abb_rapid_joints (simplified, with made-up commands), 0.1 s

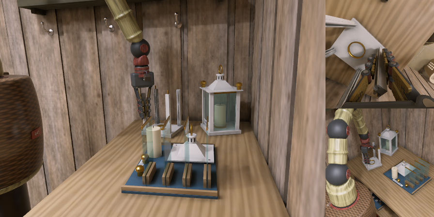R joints -29 35 31 87 1 26 -82, 545 291 99, 1 1 -100, -93 -36 -2, 14. Torso joints 411. Base. Camera 635 -793 365, -1 97 -22, 100 0 -4
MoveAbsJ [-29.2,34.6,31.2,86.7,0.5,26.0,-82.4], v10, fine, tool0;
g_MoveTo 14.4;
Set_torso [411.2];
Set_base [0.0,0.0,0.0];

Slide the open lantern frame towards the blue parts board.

MoveAbsJ [-28.2,31.8,32.7,90.6,-0.9,24.6,-89.8], v200, fine, tool0;
g_MoveTo 0.5;
Set_base [0.1,-0.2,0.0];
